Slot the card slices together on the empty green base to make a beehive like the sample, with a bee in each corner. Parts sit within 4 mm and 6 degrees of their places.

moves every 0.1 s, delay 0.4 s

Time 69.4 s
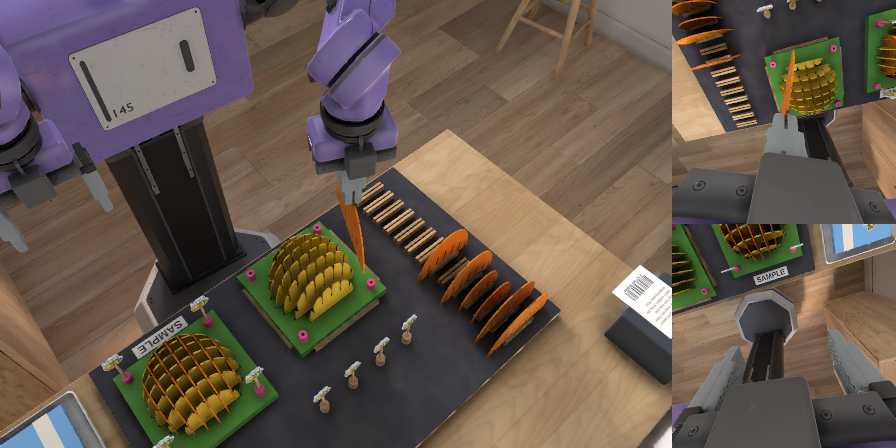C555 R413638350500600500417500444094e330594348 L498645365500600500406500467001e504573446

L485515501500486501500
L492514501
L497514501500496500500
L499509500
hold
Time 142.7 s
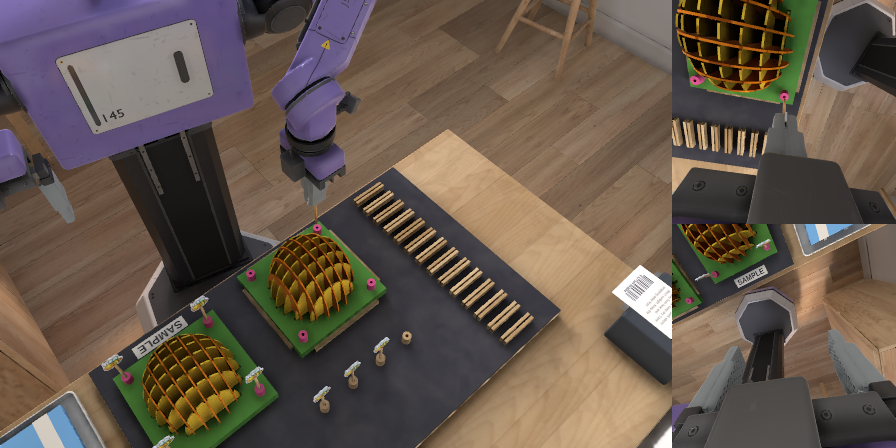C555 R401638348500600500410500455094e318594356 L487678389500600500435500576001e518576452

L499507500502501497500
L499507500
L500507500
L500508500
hold
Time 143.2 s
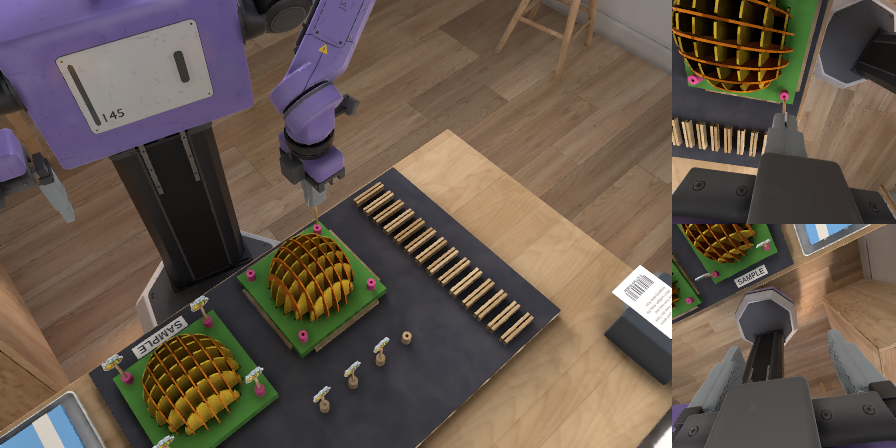C555 R401638348500600500410500455094e318594356 L487679389502600502436500577001e517576449

hold
L500501500
hold
hold
L500504500
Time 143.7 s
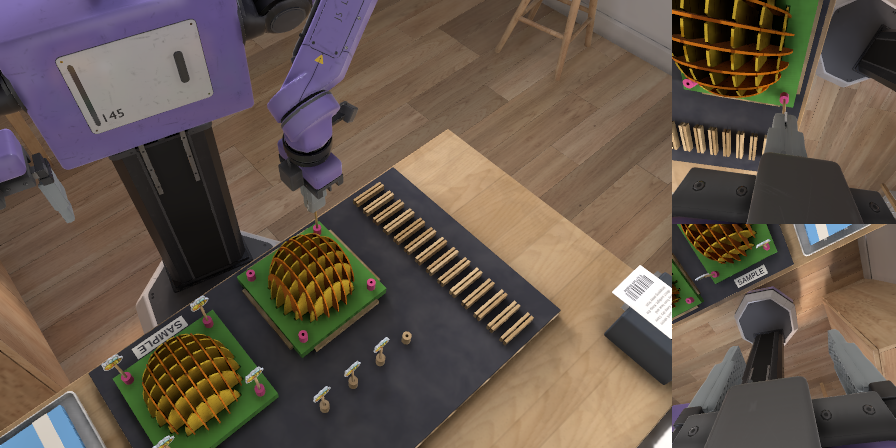C555 R401638348500600500410500455094e318594356 L486682389503600502436500577001e516576446

L500507500
L500507500
L500504500500500500513
hold
hold
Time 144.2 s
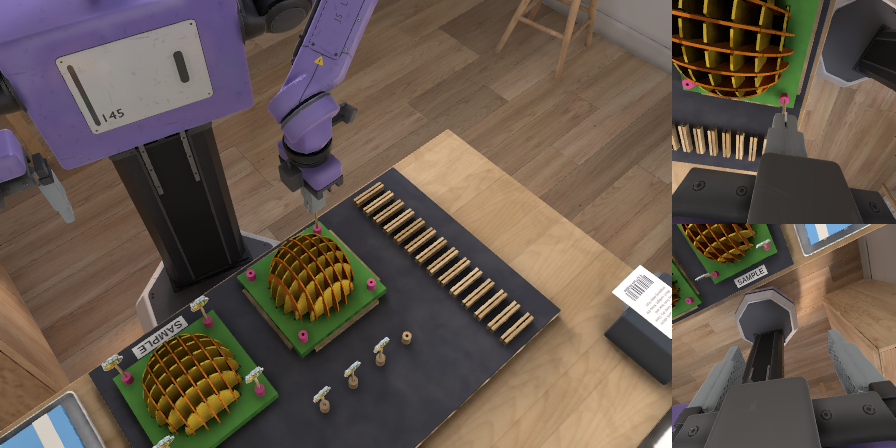C555 R401638348500600500410500455094e318594356 L486683389503600502436500577001e516576445

hold
L500499500
L500493500
L500484499
L499473496
L499468491
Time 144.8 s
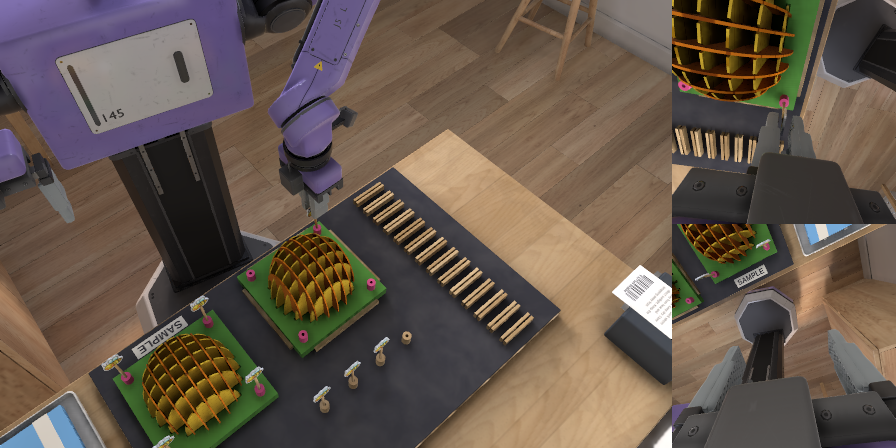C555 R401638348500600500410500455094e318594356 L486684389503600502436500577014e516576445

L503474479
L508485467501500500506e500503483
L516495453e501508468
L521499444e502512461
L525500439e500514458
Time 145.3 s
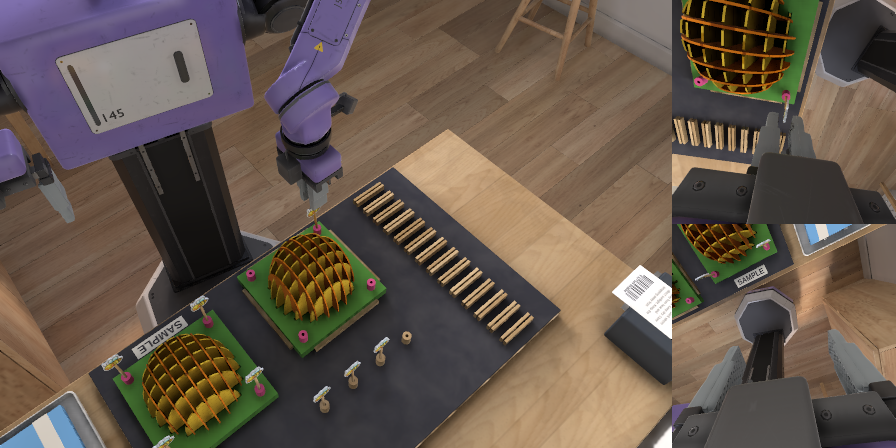C555 R401638348500600500410500455094e318594356 L486674386503600501436501577014e515574449

L527500439e499517458
L528500439e497519459
L528501440e496522459
L529503440e495526458
L529506442e494529459
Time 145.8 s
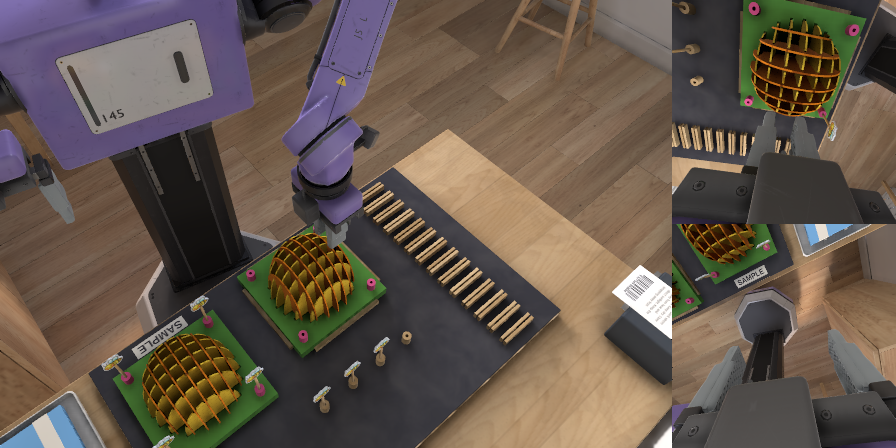C555 R401638347500600500410500455094e318594356 L495672362502600503436499577020e515579433

L526514451e494531463
L521520462e496529470
L514521477
L508517489
L503511497
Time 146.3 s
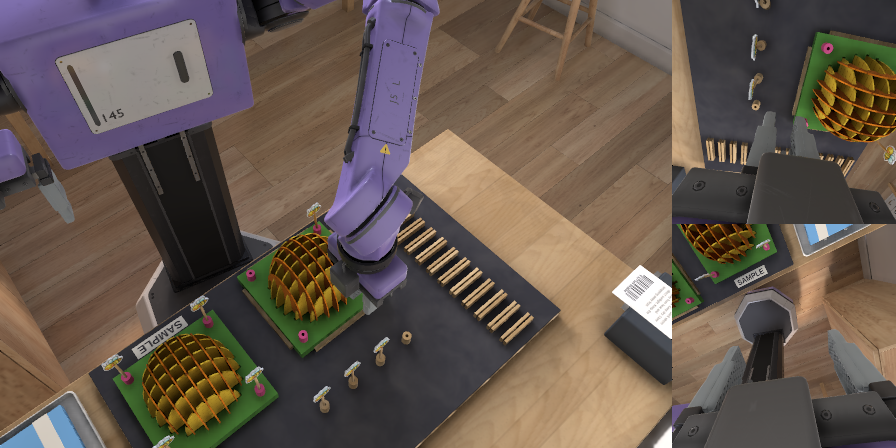C555 R401638347500600500410500455094e318594356 L508674337502600503436499577020e513591414

hold
hold
hold
hold
L501507500
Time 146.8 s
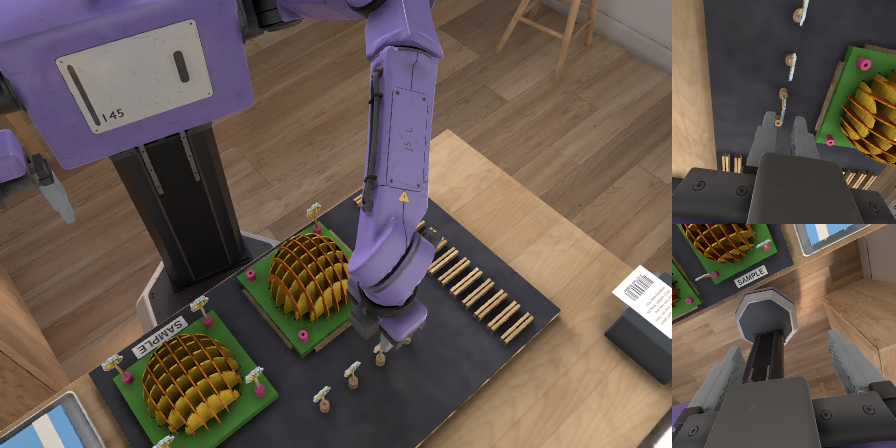C555 R401638348500600500410500455094e318594356 L511681331502600503436499577020e512597409

L501514500
L501518500
L501517500
L501512500
L500508500
hold
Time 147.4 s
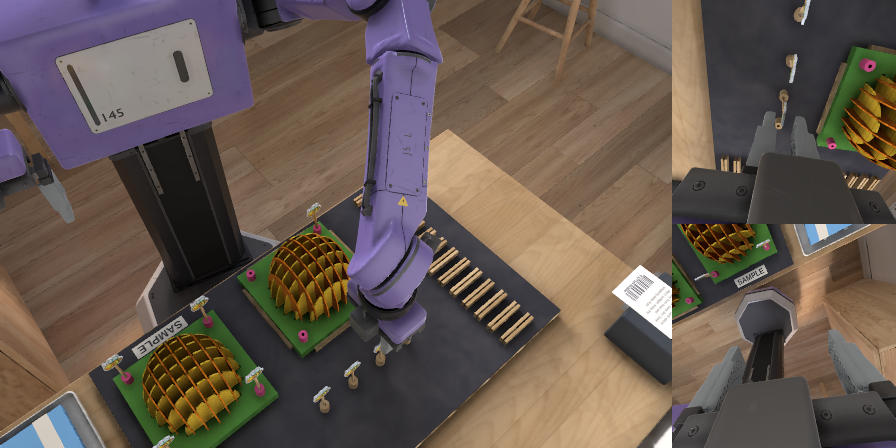C555 R401638348500600500410500455094e318594356 L512685331503600502436500577020e513599408

hold
hold
L500500500500499500480
hold
hold
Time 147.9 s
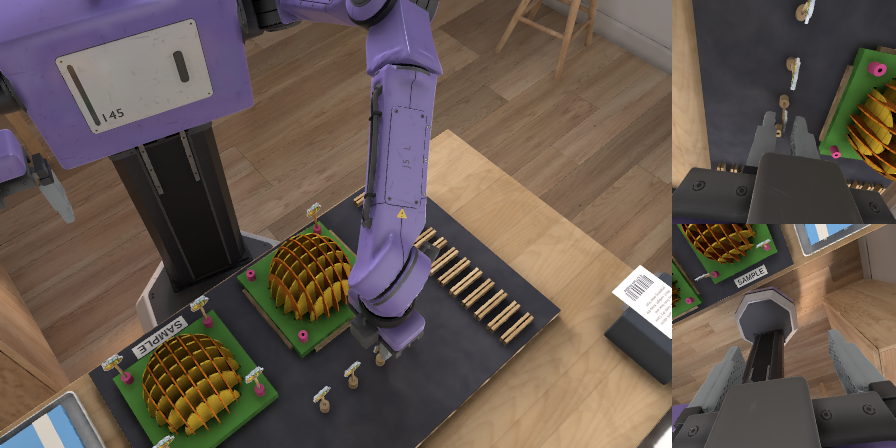C555 R401638348500600500410500455094e318594356 L512688331503600502436500577020e513600407

hold
L500497500
L500491500
L500480501
L499467502
L499457509
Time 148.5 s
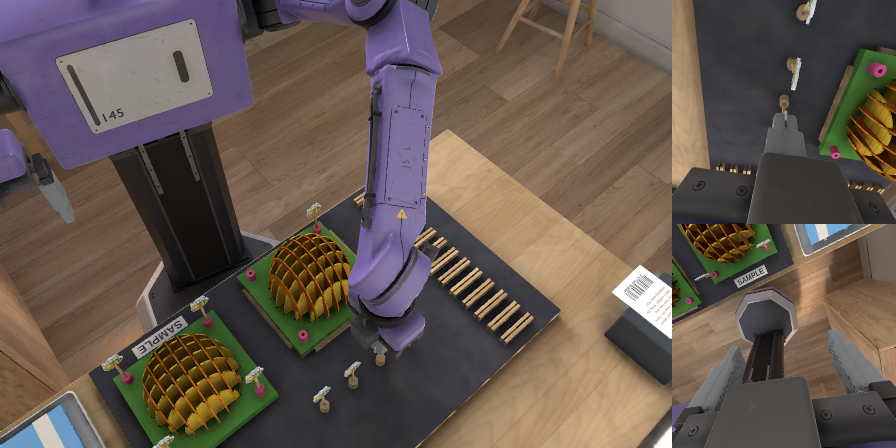C555 R401638348500600500410500455094e318594356 L512688331503600502435500576001e513600407

L499454522e507474528
L500462536499501501500e514472540
L501475548e519475548
L502491554499500502500
L500505556499500502500
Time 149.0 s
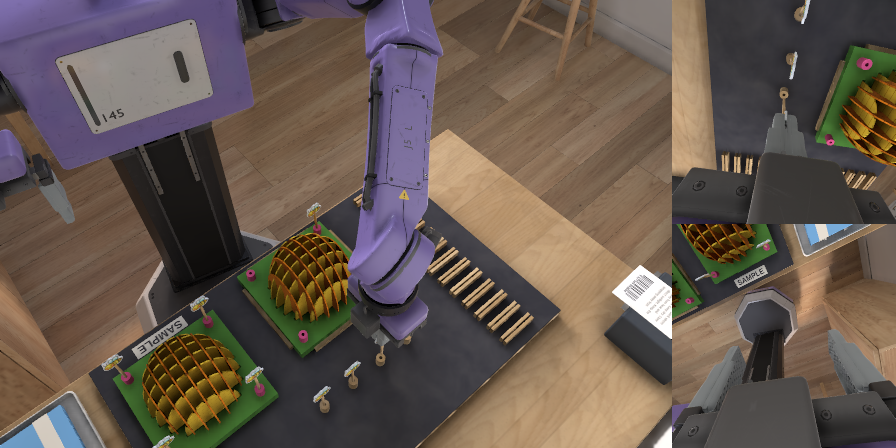C555 R401638347500600500410500455094e318594356 L511679332503600502435500576001e512595410

L497515550499500502500
L492521539
L492522525
L494519512
L498513504
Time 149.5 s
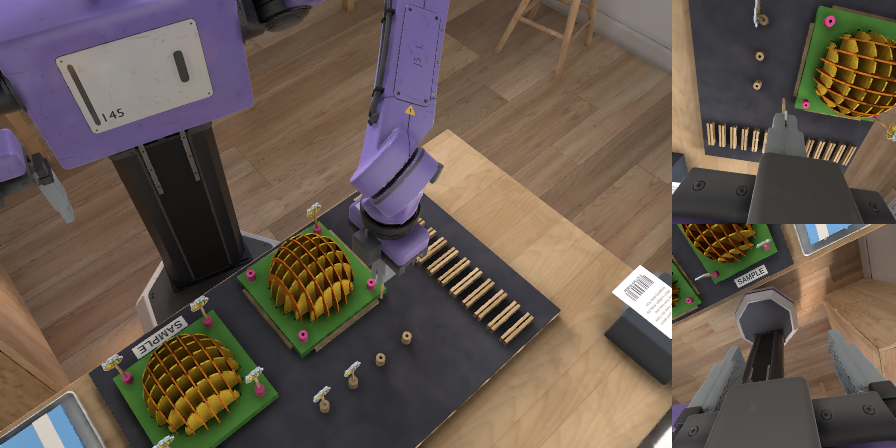C555 R401638348500600500410500455094e318594356 L512669354501600499436501577001e521584434

L499507501
hold
hold
hold
hold
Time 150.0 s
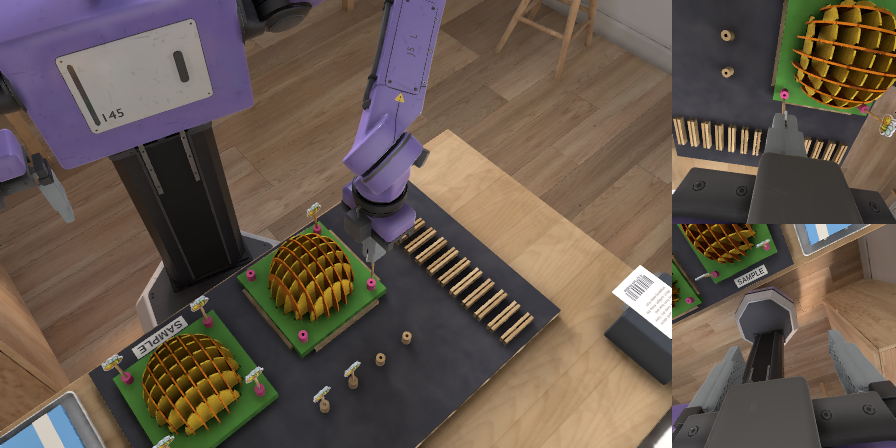C555 R401638347500600500410500456094e318594356 L509677362500600499436501577001e523585436

L501503499500500501500
L501506499
L501507500
L500507500
L500508501
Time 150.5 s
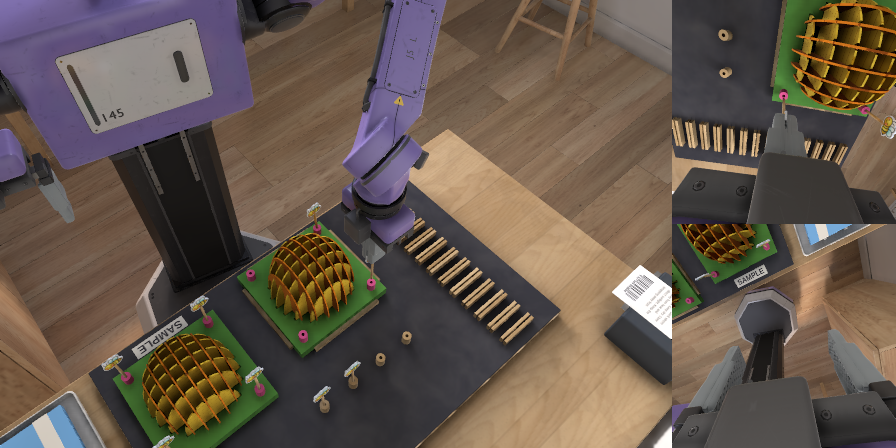C555 R401638348500600500410500455094e318594356 L509677362500600500436500577001e523585436

L500508500
L500506500
hold
hold
hold
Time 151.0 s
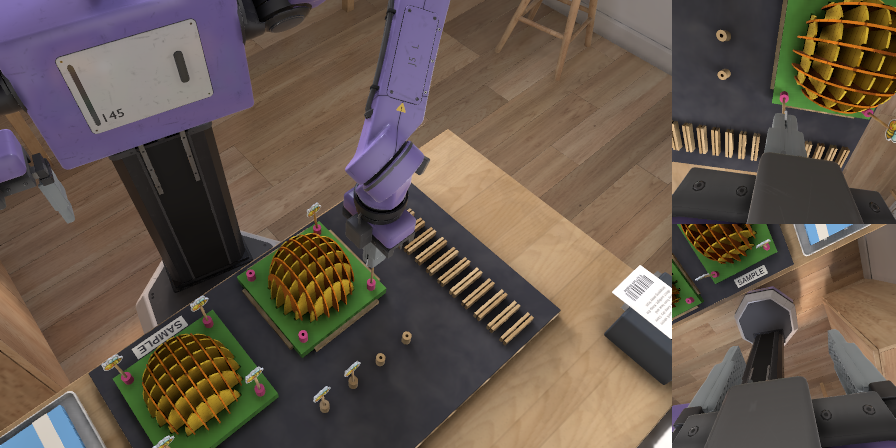C555 R401638348500600500410500455094e318594356 L509681362499600500436500577001e523586435

L500504500
L500507500
L500507500
L500504500500500501513
hold
hold
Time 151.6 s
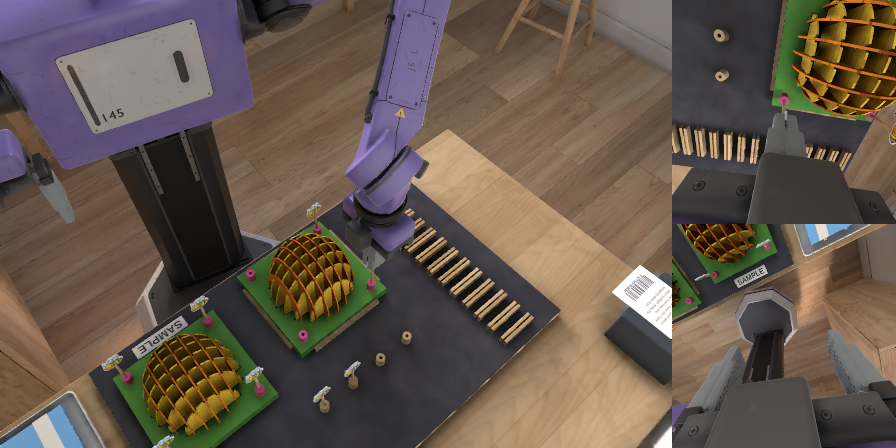C555 R401638348500600500410500455094e318594356 L509682362499600499436500577001e523586435

hold
L500499500
L499494500e501500503
L498487498e499497504
L491478491e494494499
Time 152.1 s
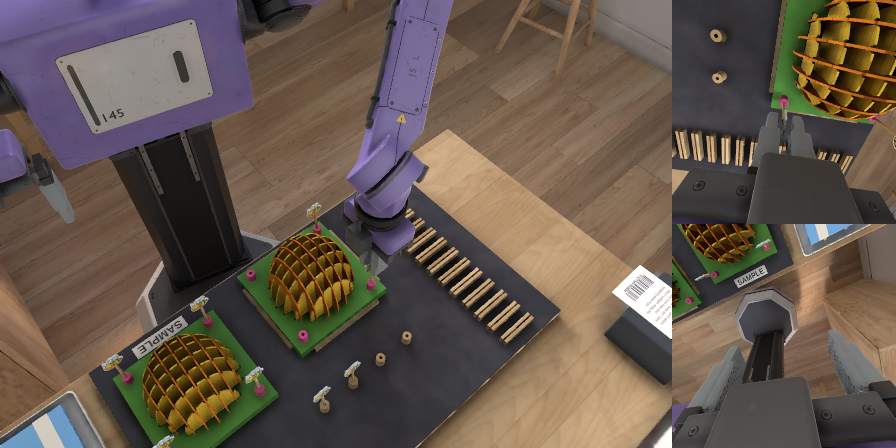C555 R401638348500600500410500455094e318594356 L509684362498600500436499577014e524587434

L485473482e488492490
L481477467500500499500e482495474
L481485453501500499506e478502461
L485495444501500498500e475511450
L489502440501500498500e474518448
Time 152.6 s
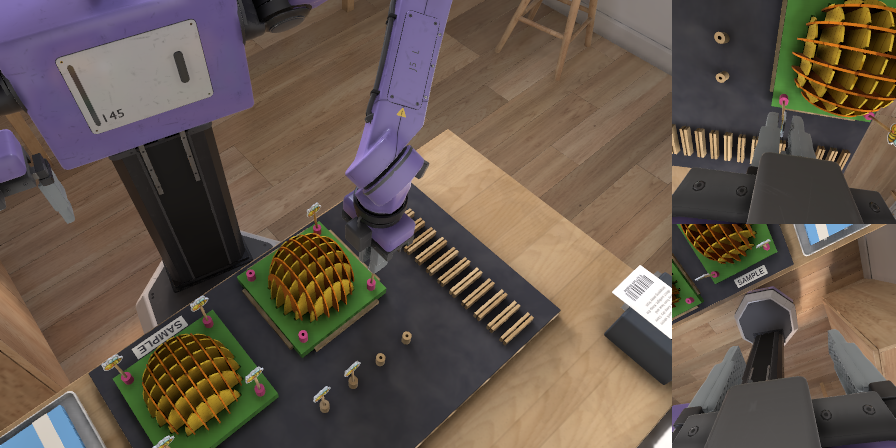C555 R401638348500600500410500455094e318594356 L508679360498600499436499577014e522586434

L493507442501500498500e474524449
L495510445501500498500e475529452
L498512455
L500514465
L502514479499500499500
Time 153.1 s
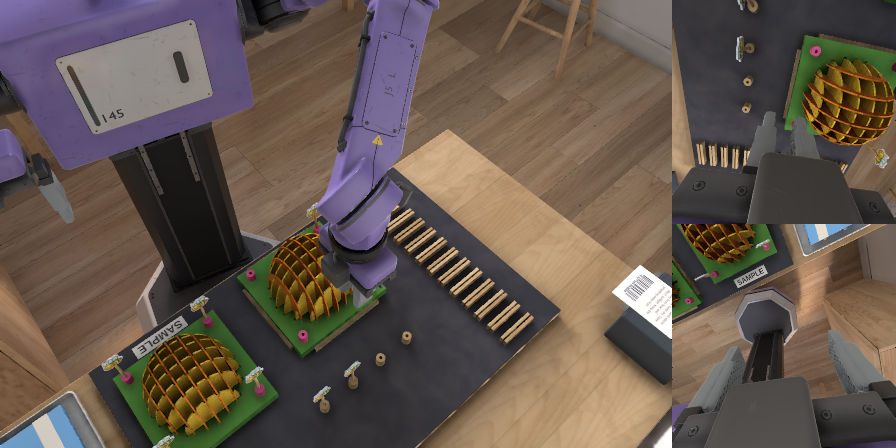C555 R401638347500600500410500455094e319594356 L501674339501600501436499577020e512590414

L502512490
L502507497
hold
hold
hold
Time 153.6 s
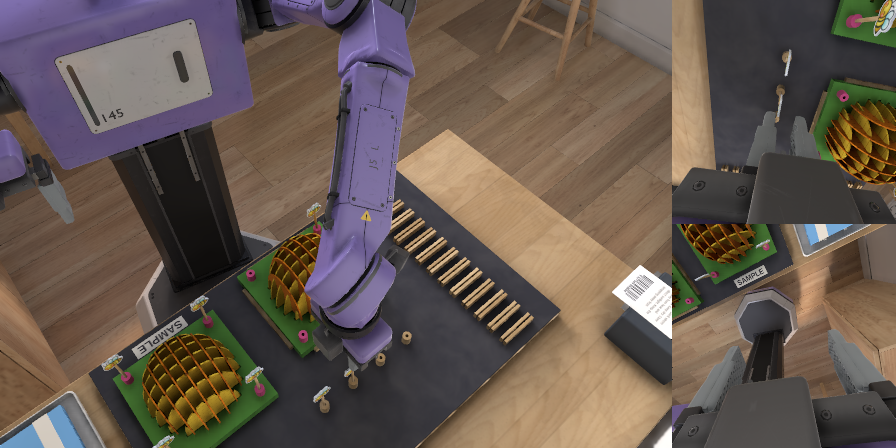C555 R401638347500600500410500455094e318594356 L500679323502600503436499577020e505600402

L501508500
L501515501
L500519501
L500517501
L500513500
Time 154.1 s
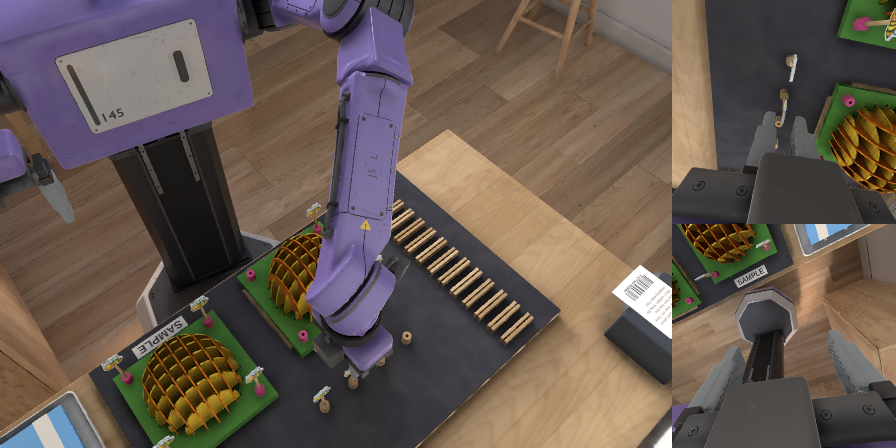C555 R401638348500600500410500455094e318594356 L501681322503600502436500577020e505601401

L500509500
hold
hold
hold
L500500500501500500480
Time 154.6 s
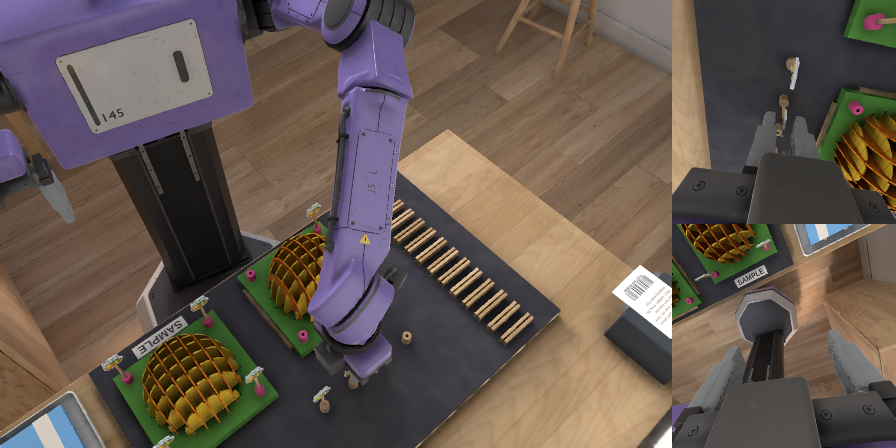C555 R401638348500600500410500455094e318594356 L501688322503600502436500577020e505604400

hold
L500500500
hold
L500496500
L500489500
L499477501
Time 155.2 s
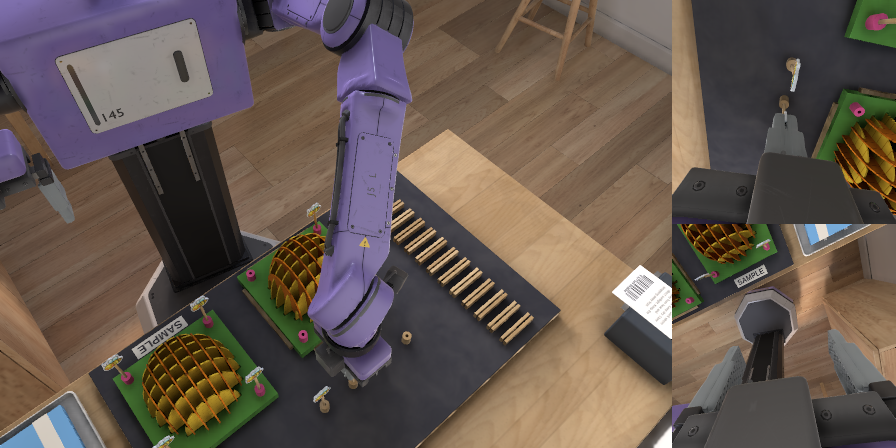C555 R401638348500600500410500455094e318594356 L501689322503600503436499577001e505604399

L498464502
L491456509
L481454520e501467522
L470462533500500500500e502462529
L462473542e502463533
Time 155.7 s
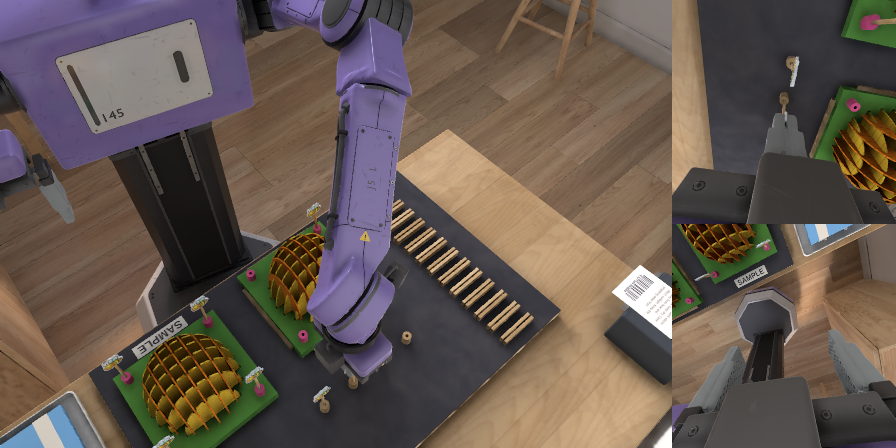C555 R401638347500600500410500455094e318594356 L501684322503600503436499577001e505603400

L458484547499500501500e501466533
L456493549e500470531
L455499549499500502500
L454504550499500502500
L456509549
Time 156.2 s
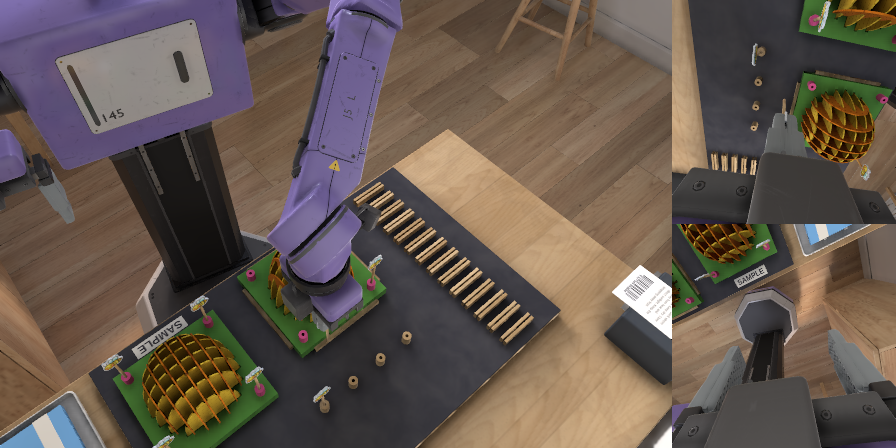C555 R401638348500600500410500455094e318595356 L488667336503600502436501577001e505586412

L457514548500500502500
L462518542
L469521534
L479521523e495499498
L489519512500500501500e498503495
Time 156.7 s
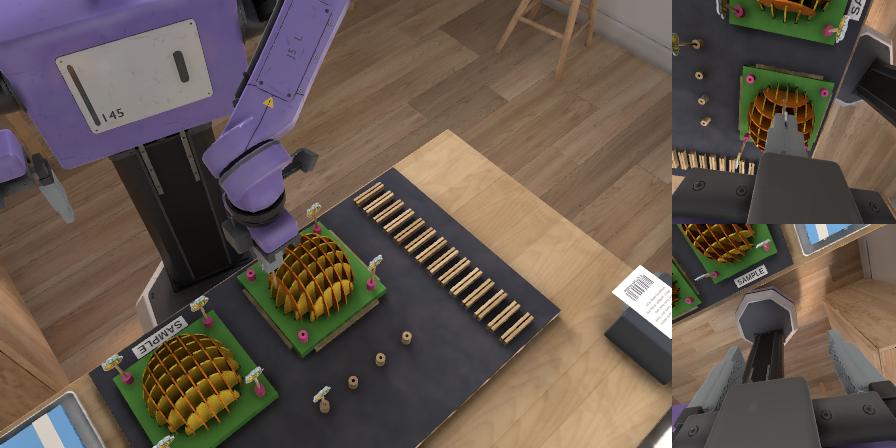C555 R401638348500600500410500455094e318594356 L469669357501600499436501577001e502575424

L496514504
hold
hold
hold
hold
